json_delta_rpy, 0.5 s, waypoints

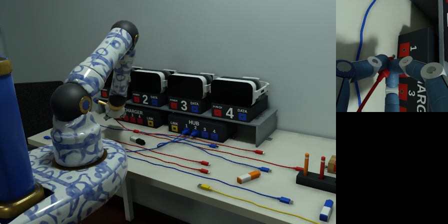R 574 380 74, 50 67 -55, 86 -30 42, 3, tips 0 -13 145, 2 1 141, -11 7 146. Base. Camera -520 -771 612, 75 57 -33, 58 -81 -6

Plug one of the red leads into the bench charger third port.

{"arm": {"position": {"x": 3.7, "y": -26.6, "z": -15.5}, "rotation": {"roll": 0.8, "pitch": -0.5, "yaw": -32.1}, "grip": 0.00, "thumb": {"thumb_x": -1.0, "thumb_y": 13.9, "thumb_z": -7.0}, "index": {"index_x": -4.8, "index_y": -2.6, "index_z": -3.0}, "middle": {"middle_x": 12.9, "middle_y": -15.6, "middle_z": -11.0}}}
